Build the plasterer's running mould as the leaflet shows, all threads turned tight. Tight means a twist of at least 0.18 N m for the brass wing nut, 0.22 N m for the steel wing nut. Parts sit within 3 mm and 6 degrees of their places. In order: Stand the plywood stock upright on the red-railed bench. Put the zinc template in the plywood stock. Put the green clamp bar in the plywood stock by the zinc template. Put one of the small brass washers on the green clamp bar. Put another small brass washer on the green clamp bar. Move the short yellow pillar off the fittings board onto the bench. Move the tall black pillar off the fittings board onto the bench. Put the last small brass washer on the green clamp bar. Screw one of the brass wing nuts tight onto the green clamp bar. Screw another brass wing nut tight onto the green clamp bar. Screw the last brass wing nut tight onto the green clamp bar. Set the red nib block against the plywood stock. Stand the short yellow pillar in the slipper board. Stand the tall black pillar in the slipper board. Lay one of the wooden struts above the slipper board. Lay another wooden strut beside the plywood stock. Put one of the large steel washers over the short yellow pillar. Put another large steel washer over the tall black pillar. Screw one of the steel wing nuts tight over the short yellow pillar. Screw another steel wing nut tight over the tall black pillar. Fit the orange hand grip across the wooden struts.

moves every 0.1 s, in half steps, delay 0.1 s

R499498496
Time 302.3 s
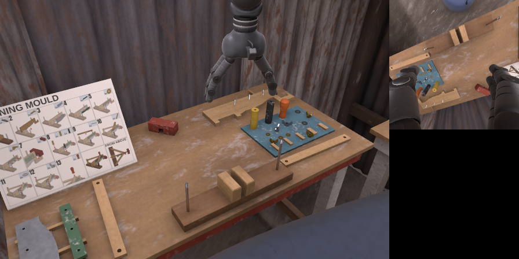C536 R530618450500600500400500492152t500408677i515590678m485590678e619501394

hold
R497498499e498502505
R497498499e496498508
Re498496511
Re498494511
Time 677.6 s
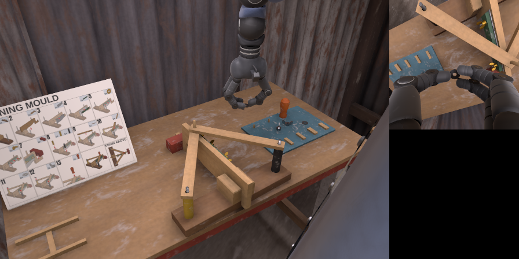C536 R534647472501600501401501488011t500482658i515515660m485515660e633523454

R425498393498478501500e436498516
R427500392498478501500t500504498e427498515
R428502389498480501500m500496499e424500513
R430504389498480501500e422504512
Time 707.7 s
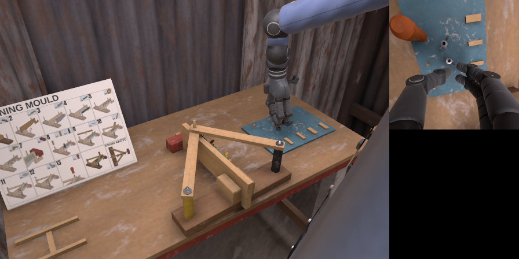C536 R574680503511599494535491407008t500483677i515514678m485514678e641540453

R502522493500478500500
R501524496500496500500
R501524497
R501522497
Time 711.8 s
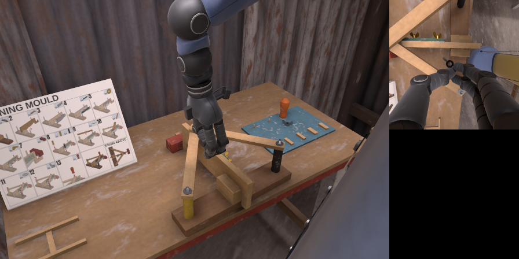C536 R500645413514599500551493414000t500492675i515507678m485504676e575514456

R428510407e384482470
R433516417e391486468
R451524439
R472526463
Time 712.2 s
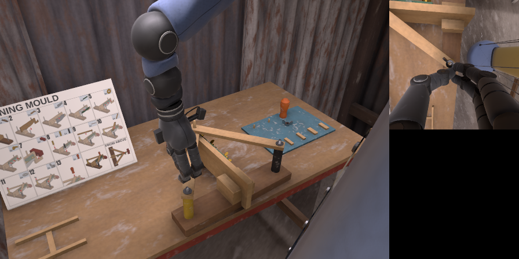C536 R487648397514599500551493414000t500492676i515507678m485504676e552512450

R492518484
hold
hold
hold
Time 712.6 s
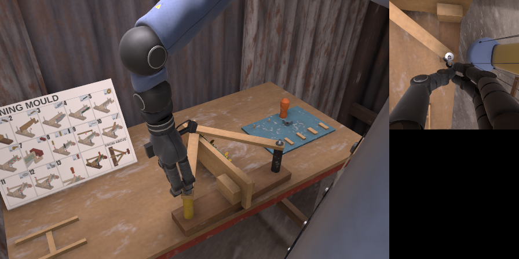C536 R485652394513599499551493414000t500492676i515507678m485504676e550515450

hold
hold
R511502507
R520508514501498502500
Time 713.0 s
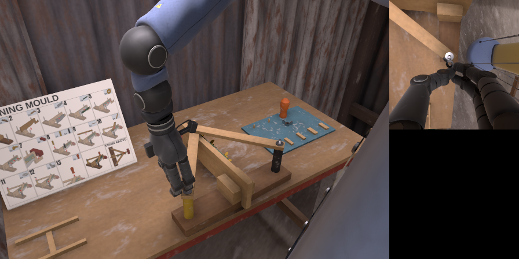C536 R486652395513599499551493414000t500492676i515507678m485504676e551515450

R515510507
R504510499
R496510495
R496508495
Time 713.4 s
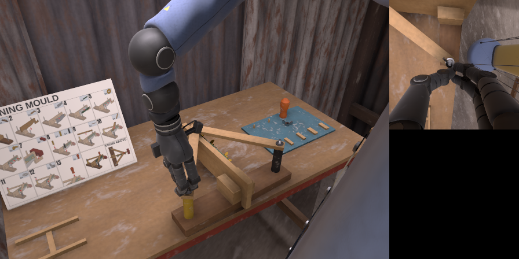C536 R488654396512599500552493415000t500492676i515507678m485504676e553517451

R496504495502500499500
hold
R497500499
R500500500
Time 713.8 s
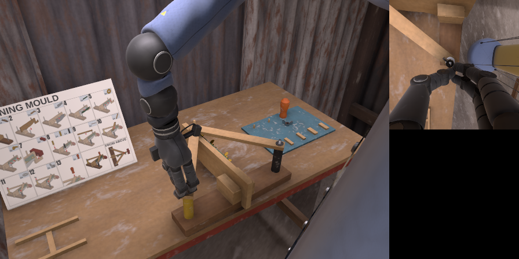C536 R487656396513599500552494415000t500492676i515507677m485504676e552518451

R503500501
R503500501
R503502497
R502502495
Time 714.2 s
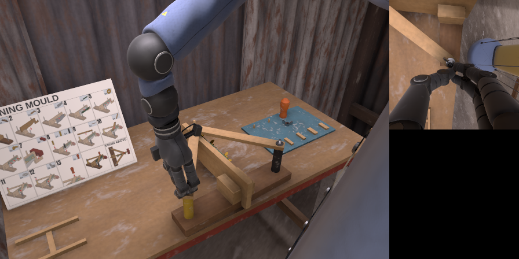C536 R488656396513599500552494415000t500492675i515507677m485504676e552518451

R500500494
R497500492
R499502496
R499504498
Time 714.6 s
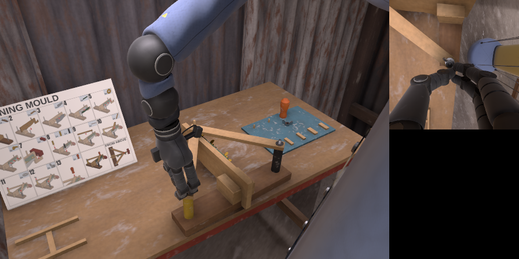C536 R488657396513599500552494415000t500492676i515507677m485504676e552519451

R499502498
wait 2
Rt500504498i500495498m500498499
Rt500499500i500499500m500499500
Rt500498500i500501500m500501500
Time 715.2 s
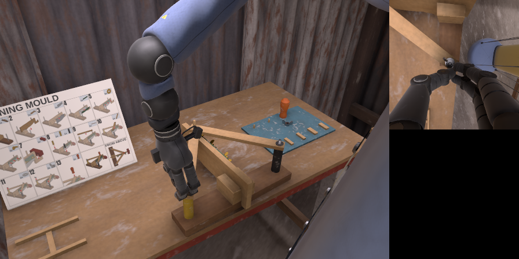C536 R488657396513599500552494415000t500492675i515508678m485504676e552519451

Rt500497500i500503500m500503500
Rt500496500i500504500m500504500
R499500498t500491501i500508500m500510501
Rt500480501i500517500m500517501
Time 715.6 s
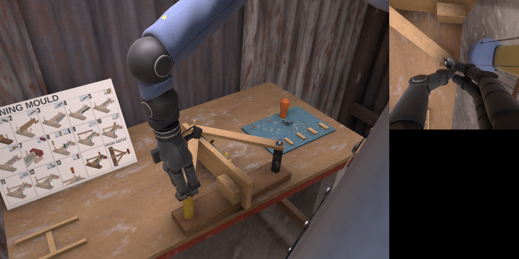C536 R488658396513599500552494415001t500487675i515513678m485509677e552519451

Rt500479501i500513500m500516501
Rt500490501m500511501
Rt500499500
R506496504t500503500e509494501
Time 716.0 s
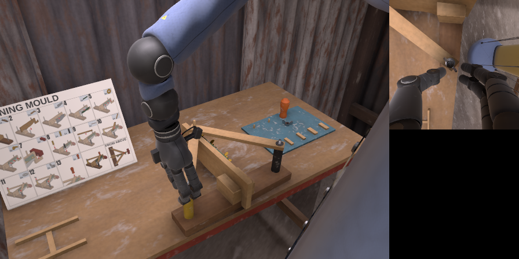C536 R488658396513599500552494415032t500471677i515525678m485524678e552519451

R517492518
R533490522500502500500m500501500
R548492515
R550496498
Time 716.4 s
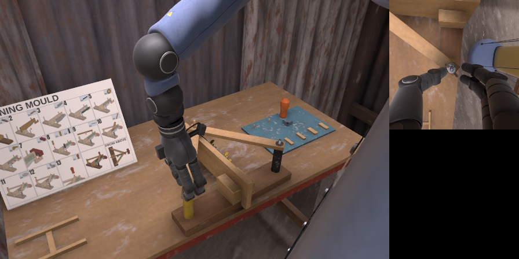C536 R494657400512599500551494414031t500472677i515525678m485525678e560517453

R543500477500502500500
R525500457t500502500
R507500447t500503500e477504495
R486498448
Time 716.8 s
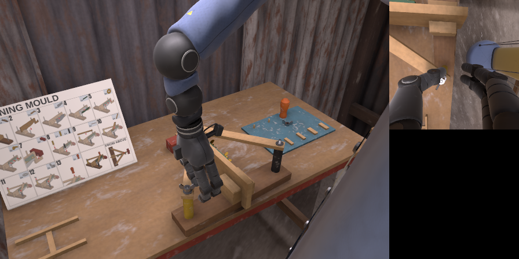C536 R500657395512599500551494414032t500471677i515525678m485526678e560518454

R467498459499502498500t500503499
R454498478
R451498498t500501500
R456498519
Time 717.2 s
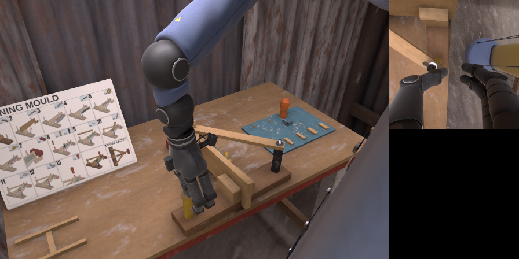C536 R492657388513599500550493413027t500476676i515526678m485526678e551519451

R468498536t500498501
R488498544501502502500t500497501e523494507
R509498545t500496501
R528498537t500495501
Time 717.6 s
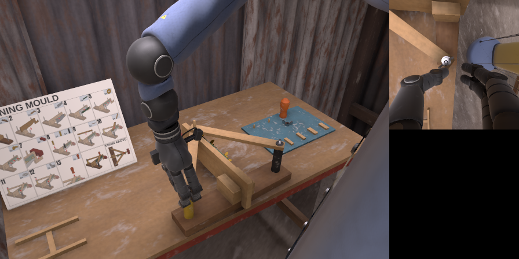C536 R488657396512599499549493413027t500476676i515526678m485526678e554518452

R543498521500502500500
R549498500t500497501
R545498478
R531500460
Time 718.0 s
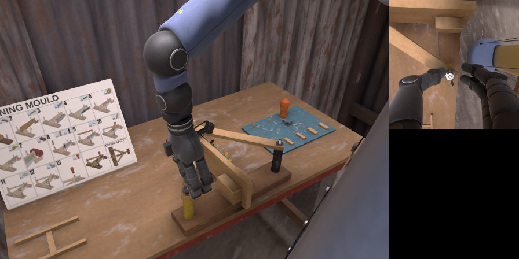C536 R498657399512599499548493413033t500470678i515526678m485526678e563518454

R514500449502502499500t500502499e479504495
R492498448t500503499
R472496455499502498500t500504499
R457498473t500504499
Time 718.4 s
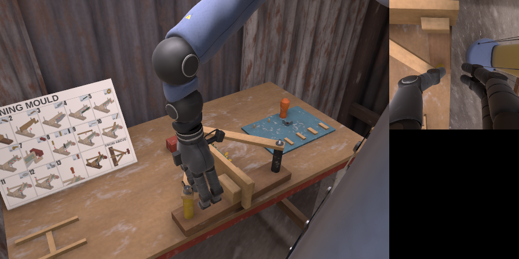C536 R497657389512599500547494412032t500471677i515526678m485526678e555519452

R451498492t500503499
R453498512
R462498532
R481500544501502502500t500498501e522496507
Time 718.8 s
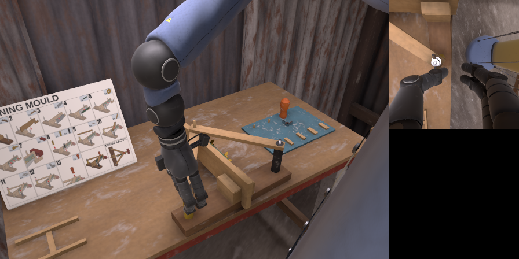C536 R489657390513599499547493412027t500476676i515526678m485526678e550520451

R504500547t500497501e536494511
R524498540t500496501e548496515
R541498526500502500500e552500516
R548498505t500497501
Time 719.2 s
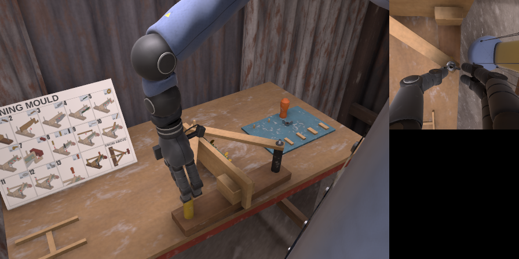C536 R492657400512599499546493411030t500473676i515526678m485526678e559518453

R547498482
R536498464
R519498451502502499500
R497498448t500503499
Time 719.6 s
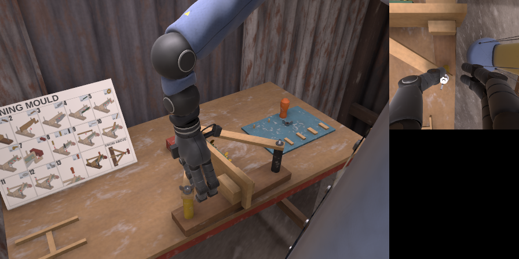C536 R500657394512599499545494411033t500470678i515526678m485526678e561519454

R477498451499502498500e456504488
R460498465t500504499
R451498485
R453498510t500502500
